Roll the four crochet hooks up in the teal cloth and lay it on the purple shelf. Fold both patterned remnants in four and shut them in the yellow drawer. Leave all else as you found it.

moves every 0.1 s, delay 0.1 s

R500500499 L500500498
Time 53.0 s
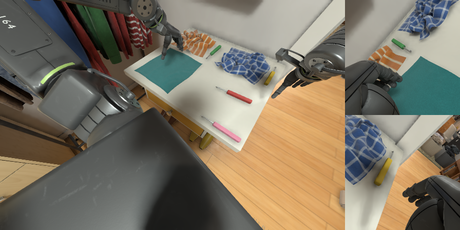C560 R595578325500600500577500564081t513490603i518589604m503590605r489590602l476588586e598522238 L499574371500600500423500436080t513510603i518411604m503410605r489410602l476412586e419511319 E551560

E494490
E478465
R500501498 L500501499 E457431
E437401
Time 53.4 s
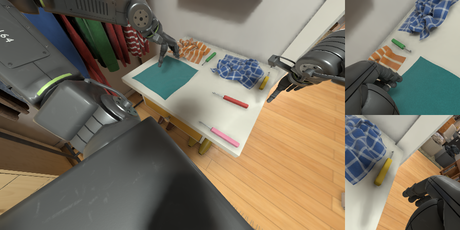C553 R588580331500600500572500570081t513490603i518589604m503590605r489590602l476588586e597524244 L489575369500600500428500430080t513510603i518411604m503410605r489410602l476412586e413512311 E546553

E427385
E429388
E442409
E464443
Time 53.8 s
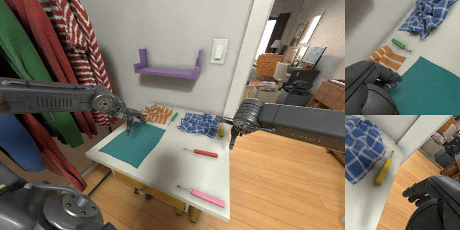C529 R559587347500600500550500586081t513490603i518589604m503590605r489590602l476588586e592531265 L454582357500600500450500414080t513510603i518411604m503410605r489410602l476412586e396519281 E531528

hold
hold
hold
hold
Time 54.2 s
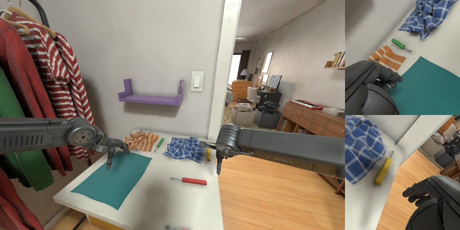C521 R549589351500600500542500591081t513490603i518589604m503590605r489590602l476588586e588533273 L443585352500600500458500409080t513510603i518411604m503410605r489410602l476412586e392522271 E526520

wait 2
E502500
E517503
E544509
E578516
E608522
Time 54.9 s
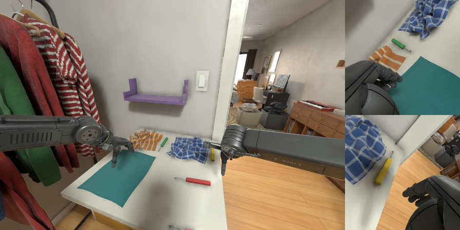C521 R556589348500600500548500588081t513490603i518589604m503590605r489590602l476588586e591533267 L451585355500600500452500412080t513510603i518411604m503410605r489410602l476412586e395522278 E530521

E629526
E637527
E631526
E611522
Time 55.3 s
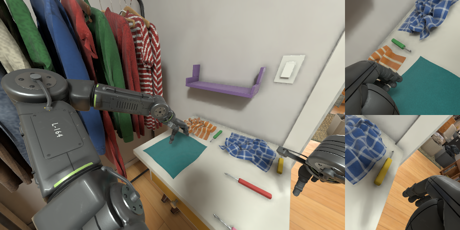C528 R611587298500600500589500546081t513490603i518589604m503590605r489590602l476588586e596531212 L527583363500600500411500454080t513510603i518411604m503410605r489410602l476412586e438519329 E563528

E579516
hold
hold
hold
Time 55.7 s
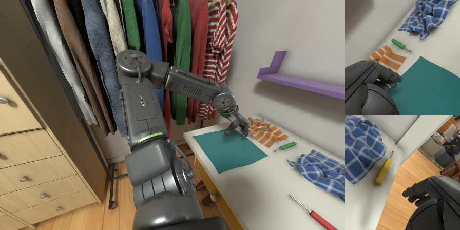C532 R627586260500600500599500516081t513490603i518589604m503590605r489590602l476588586e584530183 L567581348500600500401500484080t513510603i518411604m503410605r489410602l476412586e472518345 E582531

hold
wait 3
R499499499 L499499499
R499495499e500493501 L499495499e500494500
R499487499e500486501 L499487499e500487500
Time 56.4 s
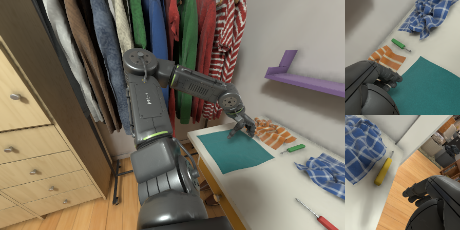C532 R627586257500600500599500514081t513490603i518589604m503590605r489590602l476588586e583530181 L570581346500600500401500486080t513510603i518411604m503410605r489410602l476412586e475518345 E583532

R499479499e499478501 L499479499e500479500
R499472499e499473501 L499472498e499476500
R499469499e499471501 L499469498e499474500
R499470499e499471501 L499470499e499474500
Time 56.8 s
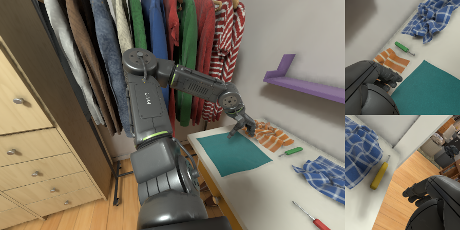C532 R627585257500600500599500513081t513490603i518589604m503590605r489590602l476588586e583529181 L570580346500600500401500486080t513510603i518411604m503410605r489410602l476412586e474518345 E583532

R499473499e499472501 L499473499e500474500
R499475499e499473501 L499475499e500475500
R499477499e500474501 L499476499e500475500
R499476499e500474501 L499476499e500475501
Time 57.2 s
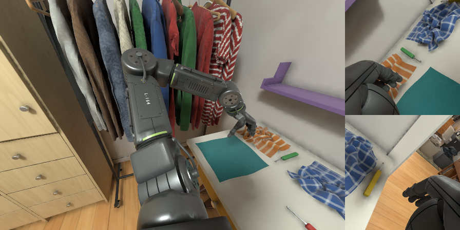C532 R627584257500600500599500513081t513490603i518589604m503590605r489590602l476588586e583529181 L570579346500600500401500486080t513510603i518411604m503410605r489410602l476412586e474518345 E583532

R499475499e500473501 L499474499e500474501
R499474499e500472501 L499474499e500473500
R499477499e500474501 L499477499e501473500
R499484498e501478501 L499484499e502477501
